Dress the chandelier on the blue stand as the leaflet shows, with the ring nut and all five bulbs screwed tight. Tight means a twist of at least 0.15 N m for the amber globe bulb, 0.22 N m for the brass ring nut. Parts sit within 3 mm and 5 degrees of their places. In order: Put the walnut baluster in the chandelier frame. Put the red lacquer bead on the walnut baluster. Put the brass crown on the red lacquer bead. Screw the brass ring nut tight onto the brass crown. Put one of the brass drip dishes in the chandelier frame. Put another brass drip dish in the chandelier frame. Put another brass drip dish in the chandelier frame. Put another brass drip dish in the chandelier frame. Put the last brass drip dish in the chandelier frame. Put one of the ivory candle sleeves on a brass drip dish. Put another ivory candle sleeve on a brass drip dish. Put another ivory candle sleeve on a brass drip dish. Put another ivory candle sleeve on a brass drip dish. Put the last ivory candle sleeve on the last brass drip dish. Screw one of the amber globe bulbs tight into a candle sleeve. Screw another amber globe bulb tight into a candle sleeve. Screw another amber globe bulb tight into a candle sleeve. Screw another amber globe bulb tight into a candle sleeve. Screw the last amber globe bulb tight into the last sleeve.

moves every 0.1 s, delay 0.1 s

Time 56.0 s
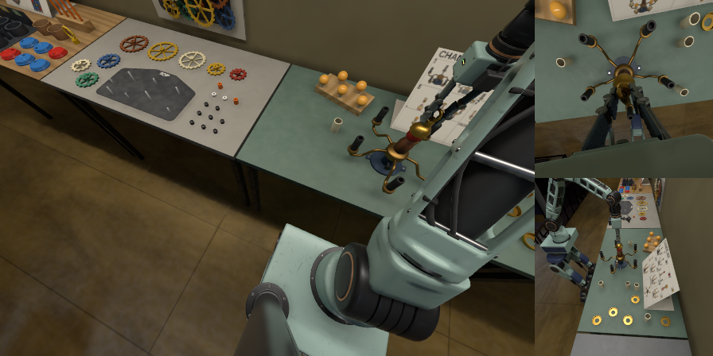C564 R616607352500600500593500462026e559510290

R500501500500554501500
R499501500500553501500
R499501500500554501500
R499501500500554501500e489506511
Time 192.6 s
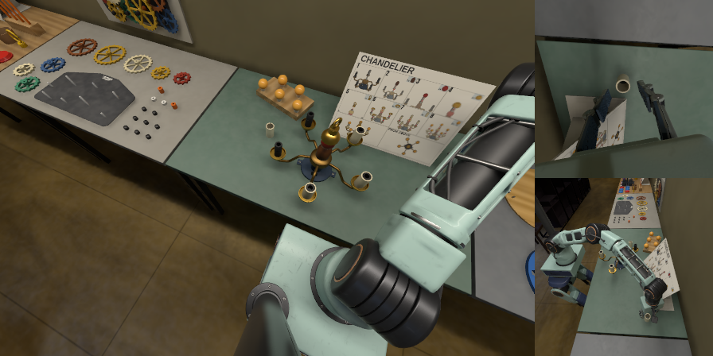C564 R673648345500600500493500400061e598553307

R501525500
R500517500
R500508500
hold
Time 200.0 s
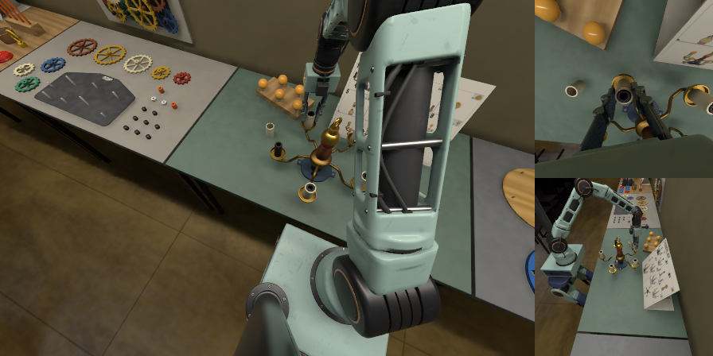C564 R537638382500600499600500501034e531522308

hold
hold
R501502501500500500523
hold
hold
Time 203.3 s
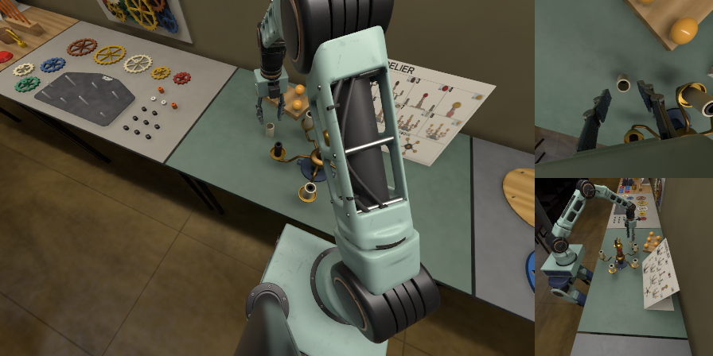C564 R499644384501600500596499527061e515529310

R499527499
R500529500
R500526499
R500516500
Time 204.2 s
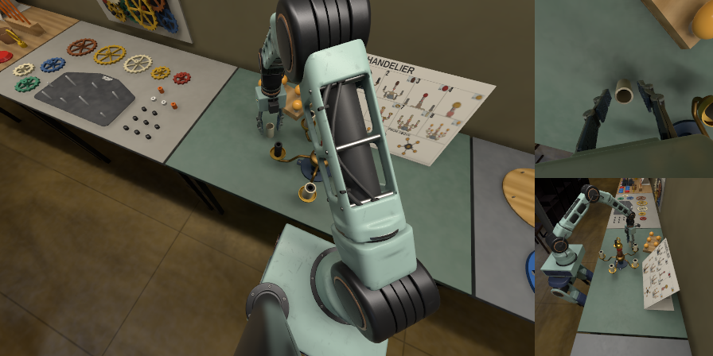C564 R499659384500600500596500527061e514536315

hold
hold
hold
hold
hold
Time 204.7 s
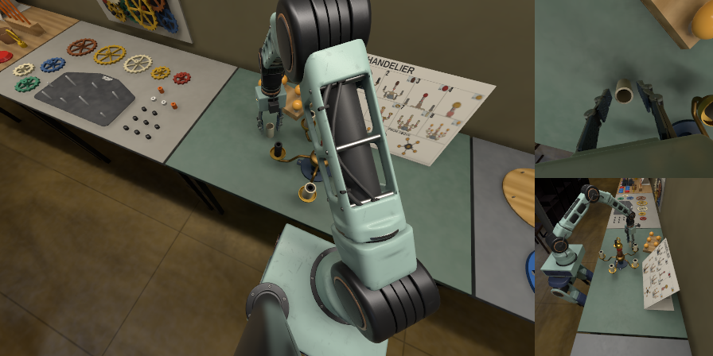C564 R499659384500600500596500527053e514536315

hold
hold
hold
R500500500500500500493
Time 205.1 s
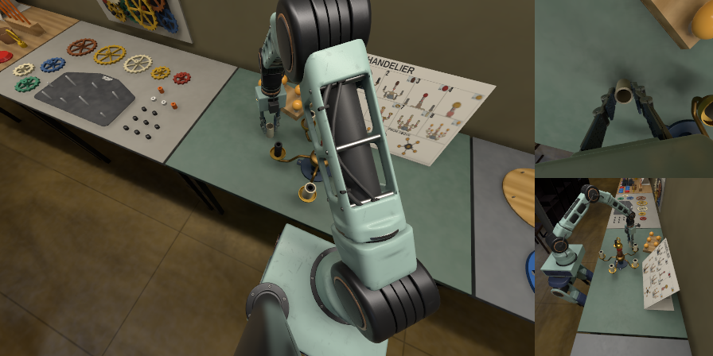C564 R499659384500600500596500527034e514536315

R500500500500500500504
hold
hold
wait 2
R500492500
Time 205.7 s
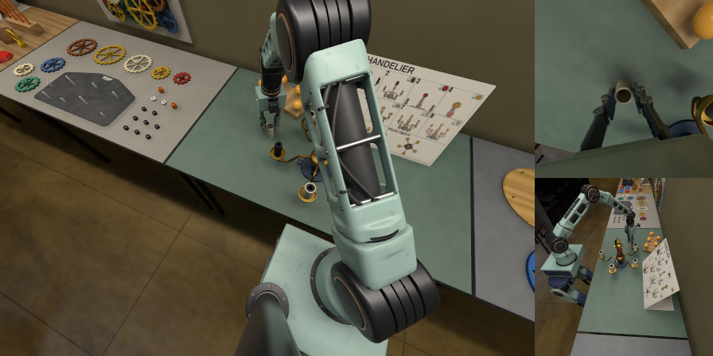C564 R499659384500600500596500527033e514536315

R500481500500499500500
R501467497
R501458494500498500500
R502454488500498500500
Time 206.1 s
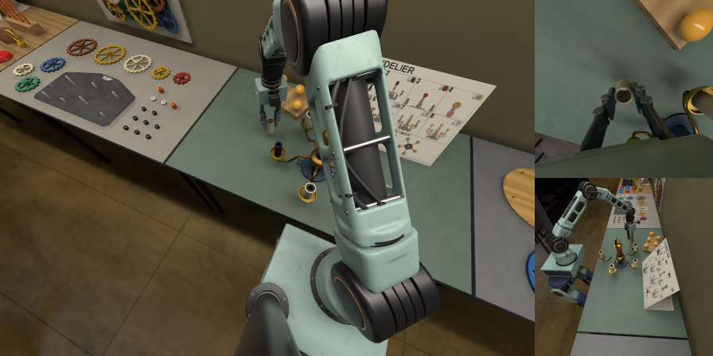C564 R499648383499600501596500528033e516532312

R503453481499498500500
R504456473499498500500e505469468
R505461467499497500500
R506468461
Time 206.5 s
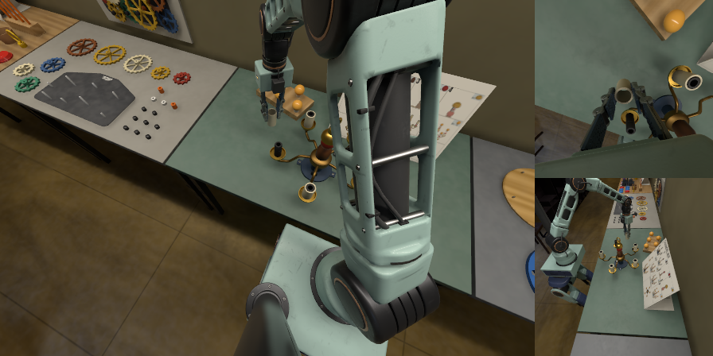C564 R501629374499600501595501532033e519518300

R508474458499498499500
R507481459499498499500
R505487465
R504492475499499500500
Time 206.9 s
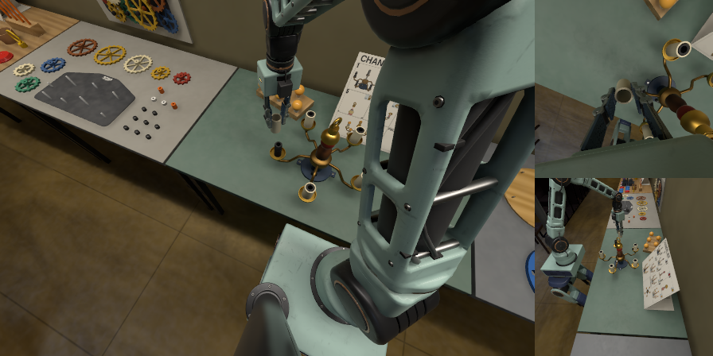C564 R504618357500600501594500535033e524506283

R503495483499499500500
R501498492
R500499498
R500500500
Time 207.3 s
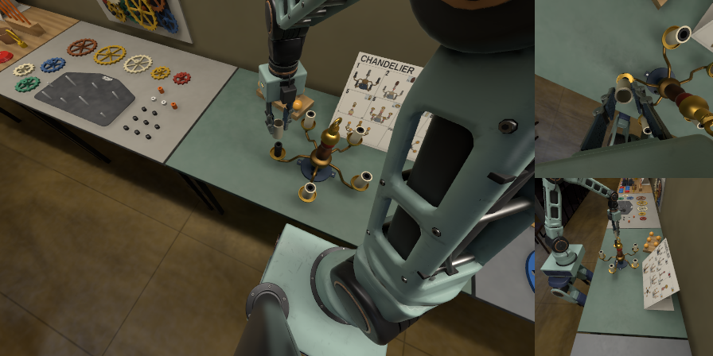C564 R506616350500600501594500535033e527503277

hold
hold
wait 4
R502507495
R503514491
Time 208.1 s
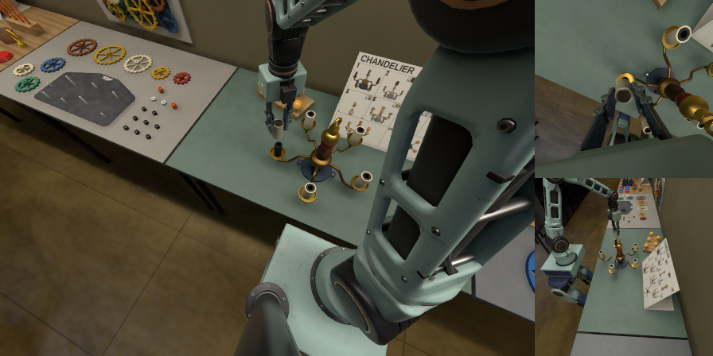C564 R506617350500600501594500535033e527503277

R503515491
R502514494
R501513497
R500513499
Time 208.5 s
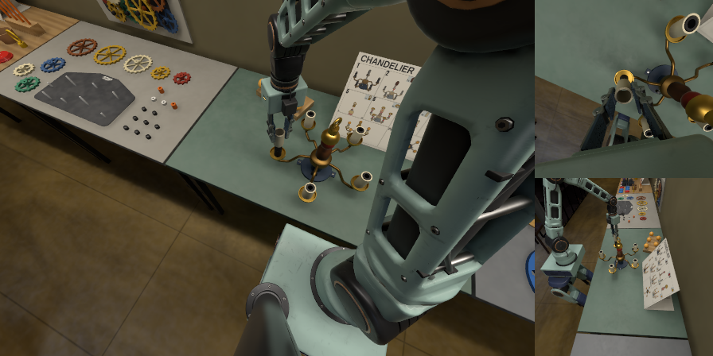C564 R507623347500600500593500536033e527503277

R500517500
R500522500
R500525500
R500524500
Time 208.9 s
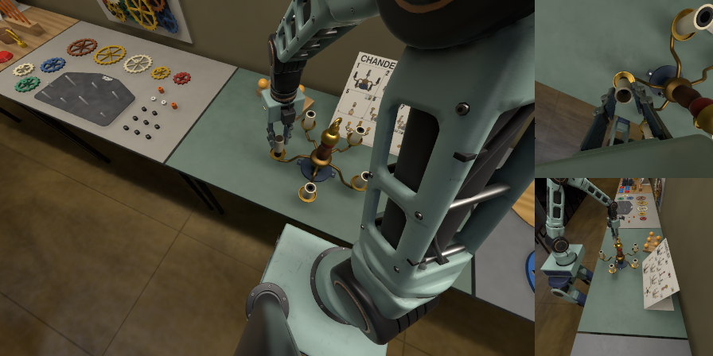C564 R507630347500600500593500536033e525505281

R500519500
R500512500
R500505500
R500502500
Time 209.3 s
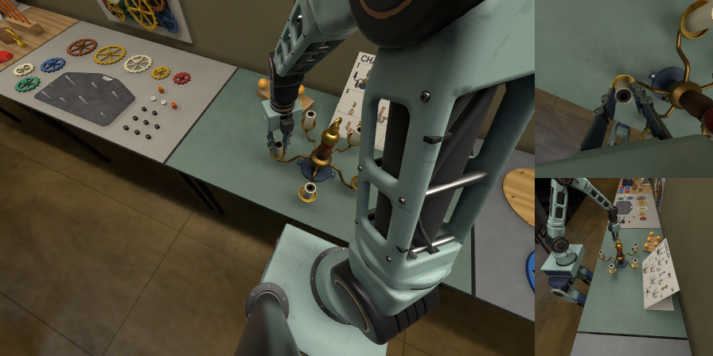C564 R507639347500600500593500536033e523507286

hold
hold
R500502500500500500523
hold
R500501500
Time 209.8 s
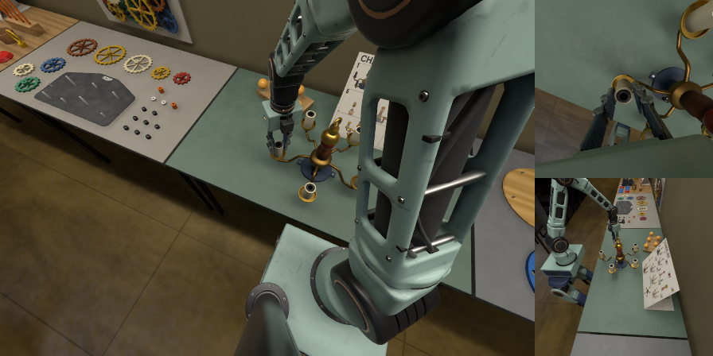C564 R507639347500600500593500536039e523508286

hold
hold
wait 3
R500494500500497500500
R500486500500493500500
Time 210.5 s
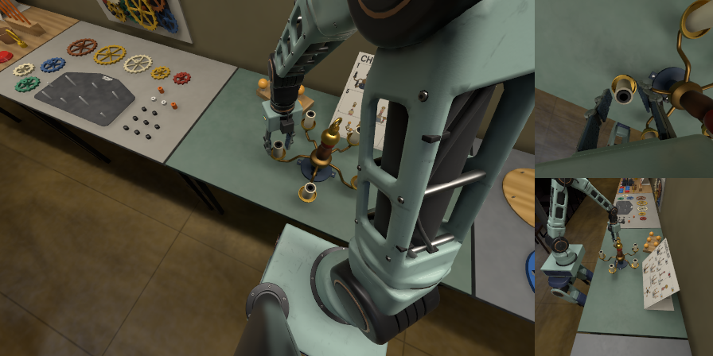C564 R507639347500600500593500536057e523508286

R501478503500488500500
R502473507500484500514
R505474515500482500500
R508479523500481500500
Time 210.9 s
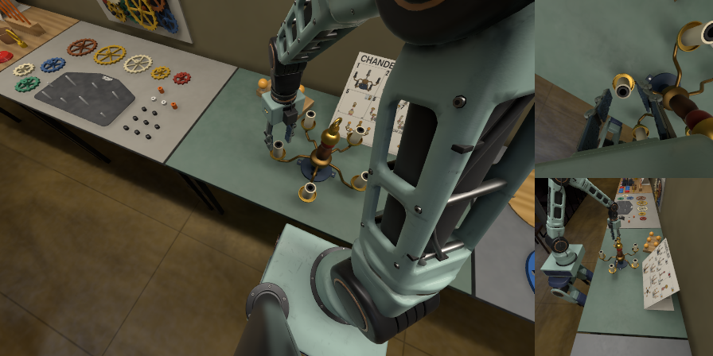C564 R507630348499600501586500551058e526505282

R510488529499481500500
R511496532499481500500
R512500533500481500500e501512523
R512501533501480500500e501513523
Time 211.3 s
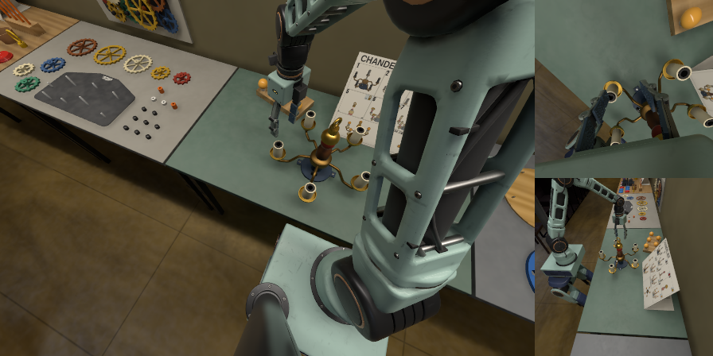C564 R511624360500600500568501573071e529508288

R511502533501481500500
R512502534501481500500
R512502534501481500500
R512501533501481500500
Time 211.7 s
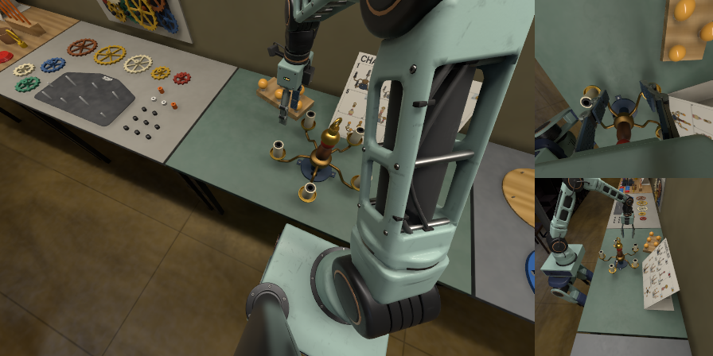C564 R516625375500600500544500590071e530514298

R511501534501481500500
R512502534500481500500
R512502534500481500500
R511502533501481501500
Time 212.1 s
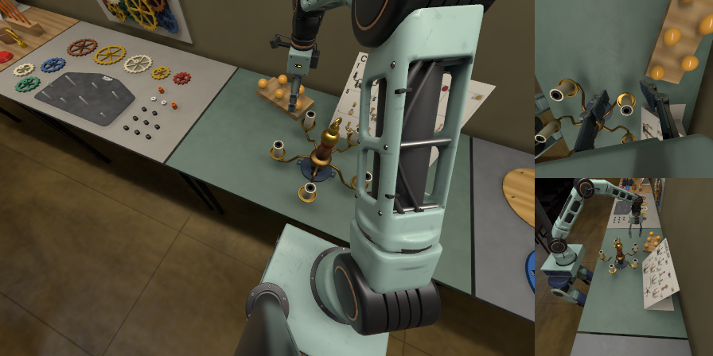C564 R521625390500600499516501599071e534523309

R512503533501481500500
R511505532501481500500
R510511530501481500500
R509518526501482500500
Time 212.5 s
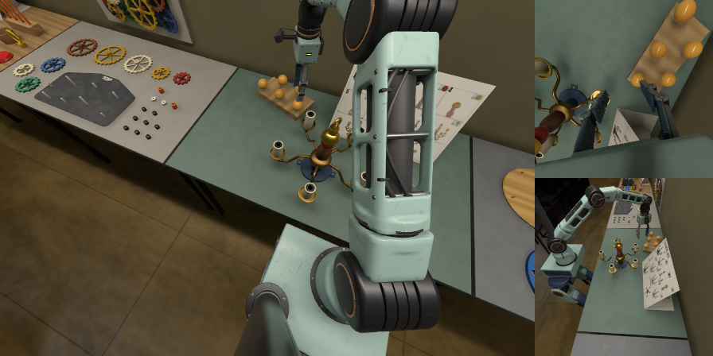C564 R525627404500600499486501599071e537536320

R506523518501483500500
R503524509501486501500
R501519504501490500500
R500512502501493500500
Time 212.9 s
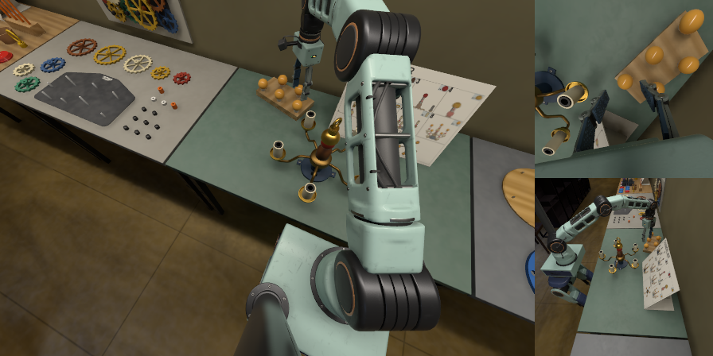C564 R528634412500600499464501593071e539548327

R499505500
hold
R500500500
hold
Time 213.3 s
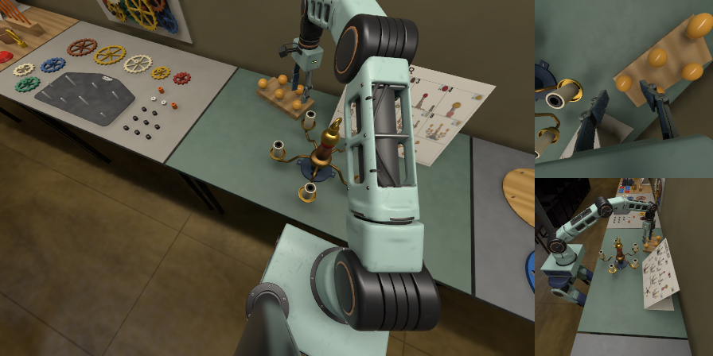C564 R528639412500600500456500590071e539549327

hold
hold
hold
R500508500
R500518500
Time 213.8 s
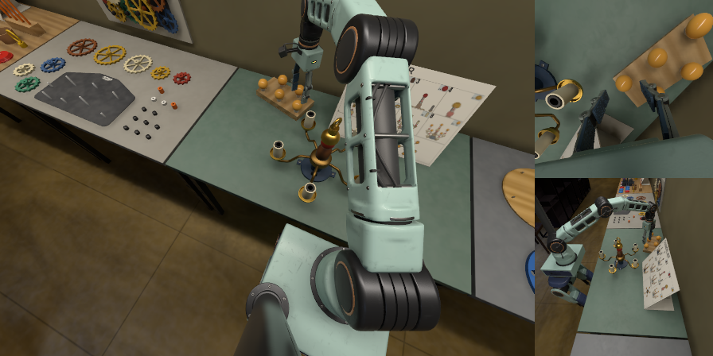C564 R528639412500600500456500590071e539549327

R500527500
R501530500
R501525500
R500516501
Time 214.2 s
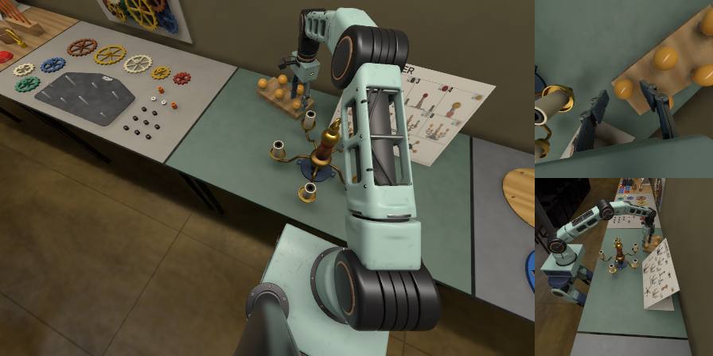C564 R528651412500600500456500590071e540553329

R500508500
hold
hold
R500499500500500500468
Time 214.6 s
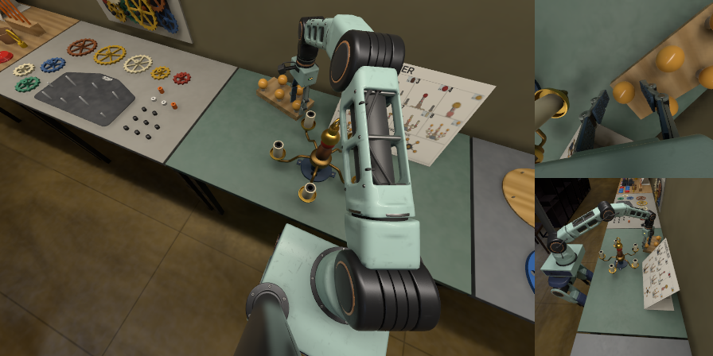C564 R528654412500600500456500590071e540555330

hold
hold
hold
hold
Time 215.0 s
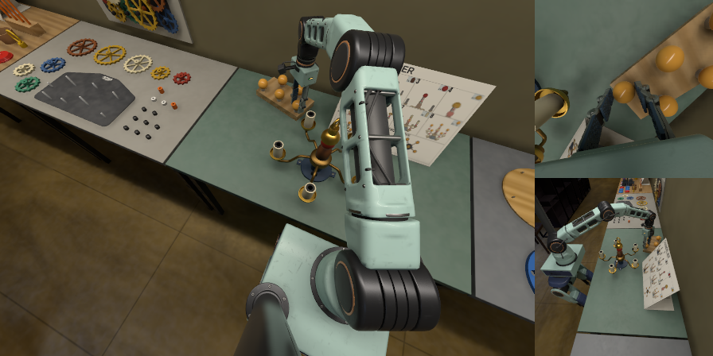C564 R528654412500600500456500590049e540555330

hold
hold
R500500500500500500494
hold
hold
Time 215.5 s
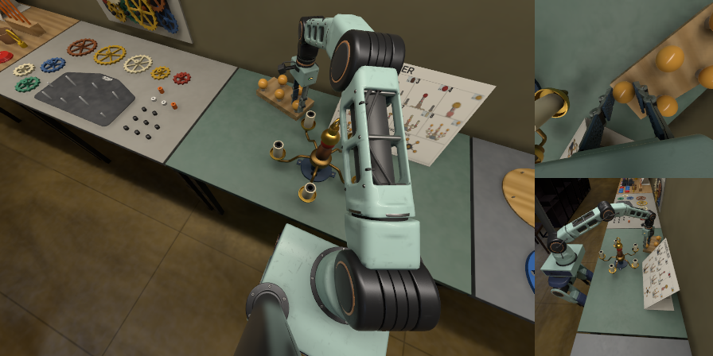C564 R528654412500600500456500590043e540555330

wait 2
R500493500500497500500
R500485500500493500500
R500474500500489500500
R500467498500486500500
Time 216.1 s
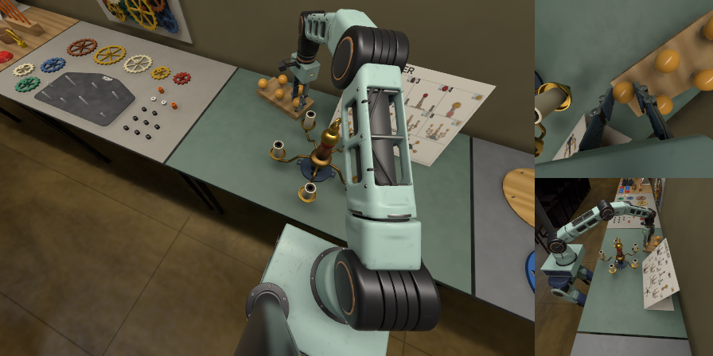C564 R528649412500600500450500587043e540554329

R498461494500483500500
R496461488500482500500e499472486
R494465481500482500500
R491470474499482500500
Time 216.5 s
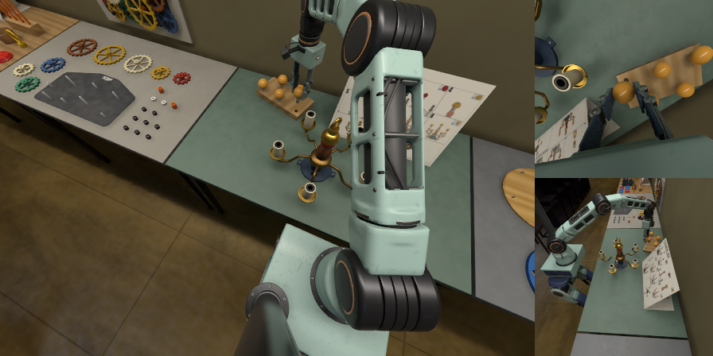C564 R527633409500600501430499571043e541544325

R490476468499482500500
R489483465499483500500
R489487462499483500500
R488490461499482500500
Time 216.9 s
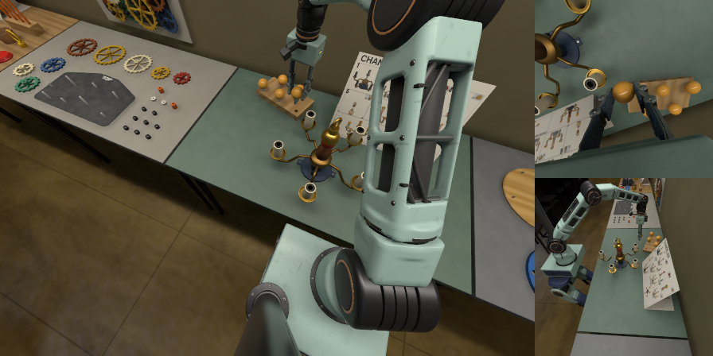C564 R523623395500600501413500550043e542528314

R487492461499482500500
R487492461499482500500
R488492461499482500500
R488492461499482500500
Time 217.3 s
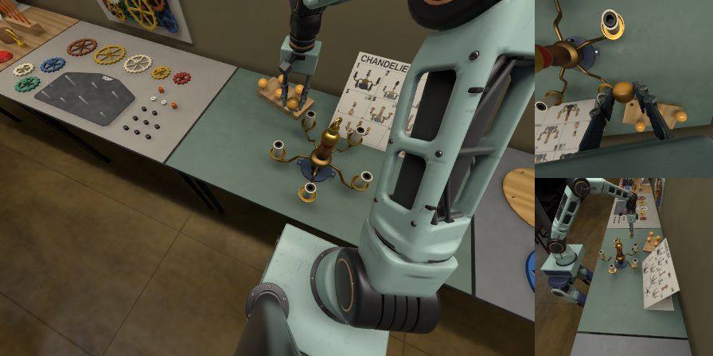C564 R518620377500600501403500524043e543516302

R487492461499482500500
R488492461499483500500
R488492461499483501500
R488493462499483501500
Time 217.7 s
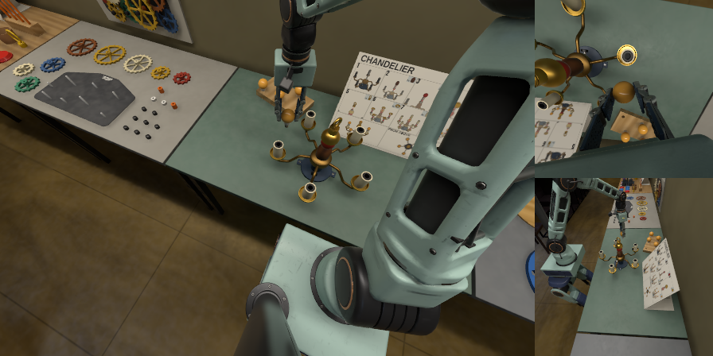C564 R513617362500600501400500500043e543507289

R489493466499484500500
R491494472499487500500
R493496479499491500500
R496498487499494500500
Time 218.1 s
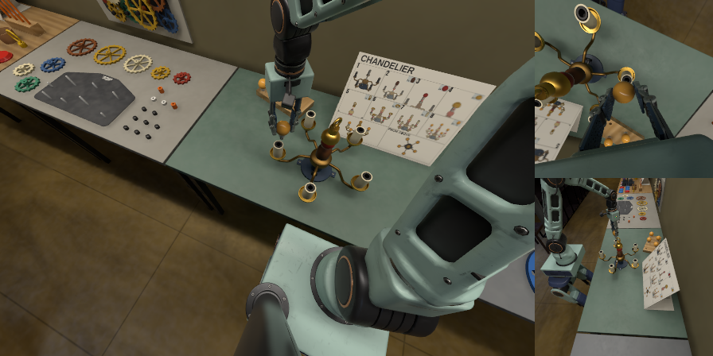C564 R509614347500600501403500477043e543501277

R498499494
R499499499500499500500
R500500500
hold
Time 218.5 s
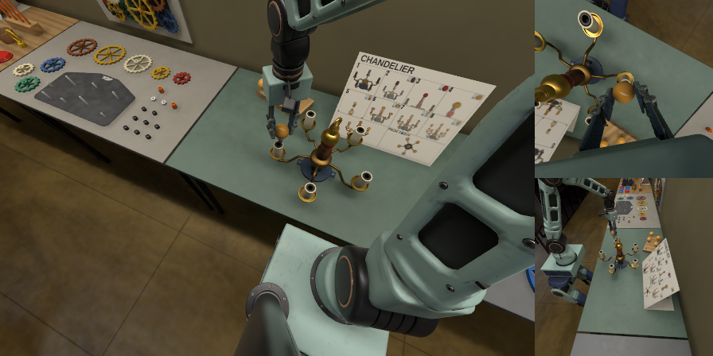C564 R508613343500600500404500471043e542500274

R500500500
hold
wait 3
R499506505
R497513509
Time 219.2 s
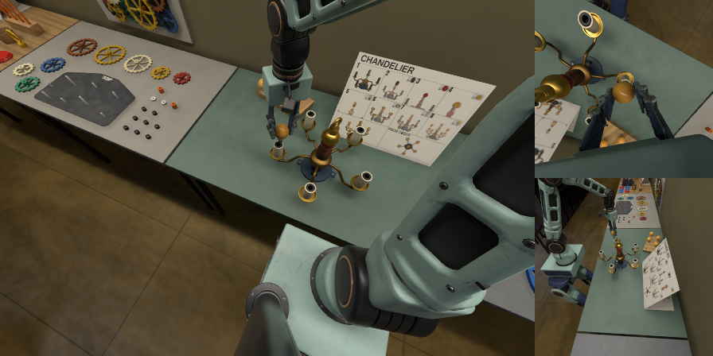C564 R508613344500600500404500471043e542500274

R497515509
R498513506
R499512502
R500511501
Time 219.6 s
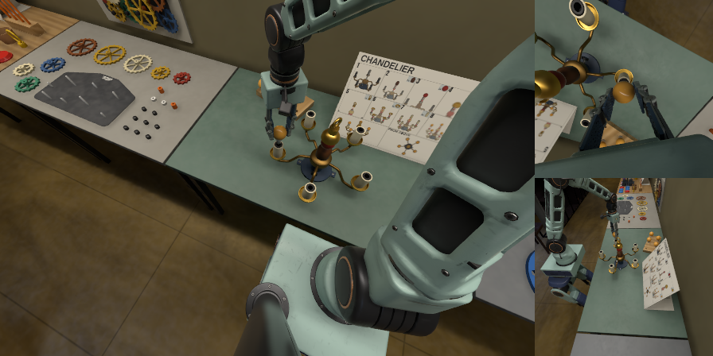C564 R507619347500600500404500471043e542503281

R501510500e497502504
R500509500e497501504
Re498501503
R500502501
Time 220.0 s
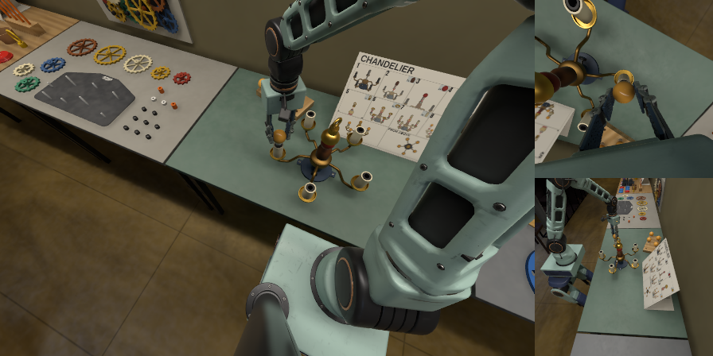C564 R507624347500600500404500471043e542504283

hold
hold
R500501501500522500500
R500502501500544500500
R500502501500552500500
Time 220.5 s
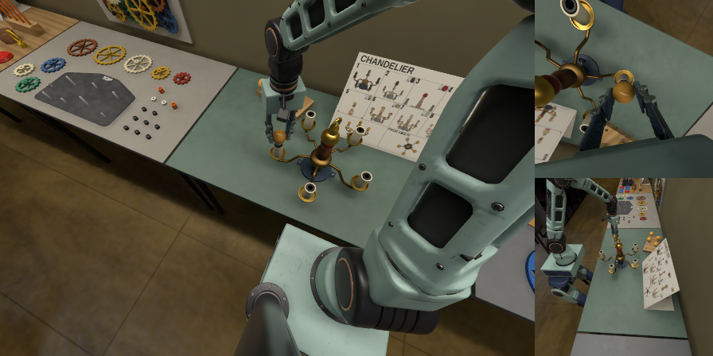C564 R507624347500600500403500475043e541504283

R500502501500553500500
R500502501500554500500
R500502501500553500500
R500502501500553500500
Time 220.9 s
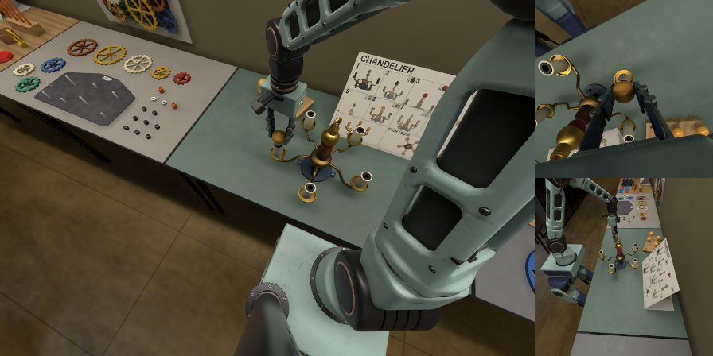C564 R507624347500600500419500558043e538503282

R500502501500553500500
R500502501500553500500
R500502501500553500500
R500502501500553500500
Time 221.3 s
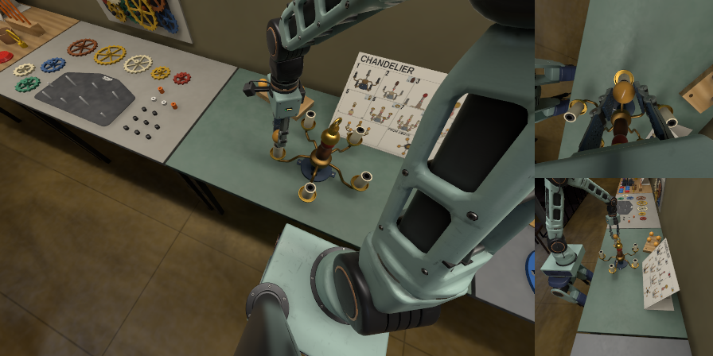C564 R507624347500600500484500599043e535503281

R500502501500553500500
R500502501499553500500
R500502501499554500500e489501499
R500502501499554500500
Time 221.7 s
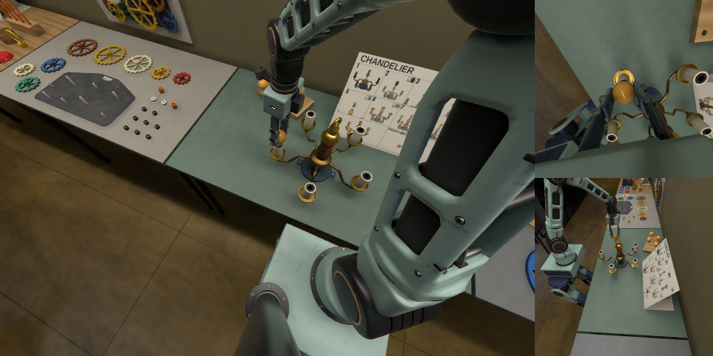C564 R507624347500600501559500581043e532503280

R500502501499553500500
R500502501500553500500
R500502501500554500500
R500502501500554500500
